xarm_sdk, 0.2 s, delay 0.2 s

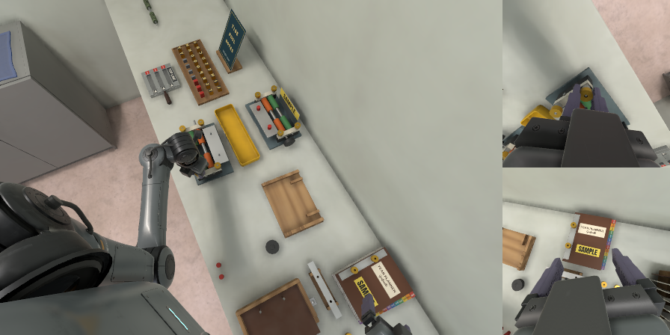R 330 -300 202, 57 0 -82, 0 -100 0, 94. L 299 383 77, 0 0 -100, -29 96 0, 23. Base. Head 42 69. Camera 202 37 902, 27 24 -93, 66 -75 0
right.set_servo_cartesian([330.3, -299.7, 201.7, 179.9, -34.9, 0.1])
right.set_gripper_position(850)
left.set_servo_cartesian([298.8, 382.6, 77.0, 179.9, 0.2, -163.1])
left.set_gripper_position(212)
base.move(0.0, 0.0, 0.0)
head.move(41.5, 68.8)

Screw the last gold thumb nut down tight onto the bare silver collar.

right.set_servo_cartesian([330.3, -300.0, 201.8, 179.9, -34.9, 0.1])
left.set_servo_cartesian([299.0, 382.3, 78.0, 179.9, 0.2, -156.6])
left.set_gripper_position(347)
base.move(0.1, 0.0, 0.0)
